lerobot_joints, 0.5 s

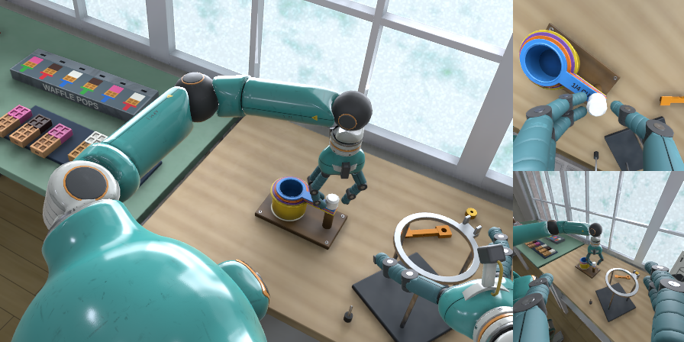R joints 45 69 46 136 -64 89 -75, 294 -226 408, 57 73 -37, 81 -57 11, 126, tips 0 -75 146, 12 74 147, -12 74 147. L joints 92 41 -61 87 -93 98 25, 505 76 101, 0 -1 -100, 77 -64 1, 33, tips 0 26 145, 12 -25 147, -12 -24 147. Torso joints 469. Base. Camera -198 -360 988, 51 48 -71, 72 -69 5
{"right_j1.pos": 45.3, "right_j2.pos": 69.0, "right_j3.pos": 45.8, "right_j4.pos": 135.5, "right_j5.pos": -63.8, "right_j6.pos": 89.2, "right_j7.pos": -74.9, "right_grip.pos": 100, "right_thumb_x.pos": 0.0, "right_thumb_y.pos": -74.9, "right_thumb_z.pos": 145.6, "right_index_x.pos": 11.5, "right_index_y.pos": 73.6, "right_index_z.pos": 146.7, "right_middle_x.pos": -11.5, "right_middle_y.pos": 73.6, "right_middle_z.pos": 146.7, "left_j1.pos": 92.0, "left_j2.pos": 41.0, "left_j3.pos": -61.4, "left_j4.pos": 87.1, "left_j5.pos": -92.8, "left_j6.pos": 98.4, "left_j7.pos": 24.7, "left_grip.pos": 26, "left_thumb_x.pos": 0.0, "left_thumb_y.pos": 25.8, "left_thumb_z.pos": 145.5, "left_index_x.pos": 11.5, "left_index_y.pos": -24.5, "left_index_z.pos": 146.5, "left_middle_x.pos": -11.5, "left_middle_y.pos": -24.2, "left_middle_z.pos": 146.9, "t1.pos": 468.5, "forward.pos": 0.0, "left.pos": 0.0, "turn_left.pos": 0.0}

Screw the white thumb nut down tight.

{"right_j1.pos": 45.3, "right_j2.pos": 69.0, "right_j3.pos": 45.8, "right_j4.pos": 135.5, "right_j5.pos": -63.8, "right_j6.pos": 89.2, "right_j7.pos": -74.9, "right_grip.pos": 100, "right_thumb_x.pos": 0.0, "right_thumb_y.pos": -74.9, "right_thumb_z.pos": 145.6, "right_index_x.pos": 11.5, "right_index_y.pos": 73.6, "right_index_z.pos": 146.8, "right_middle_x.pos": -11.5, "right_middle_y.pos": 73.6, "right_middle_z.pos": 146.8, "left_j1.pos": 91.2, "left_j2.pos": 41.3, "left_j3.pos": -60.4, "left_j4.pos": 87.6, "left_j5.pos": -93.6, "left_j6.pos": 99.0, "left_j7.pos": 91.0, "left_grip.pos": 26, "left_thumb_x.pos": 0.0, "left_thumb_y.pos": 25.9, "left_thumb_z.pos": 145.4, "left_index_x.pos": 11.5, "left_index_y.pos": -23.9, "left_index_z.pos": 146.5, "left_middle_x.pos": -11.5, "left_middle_y.pos": -24.4, "left_middle_z.pos": 146.8, "t1.pos": 468.6, "forward.pos": 0.1, "left.pos": 0.1, "turn_left.pos": 0.0}
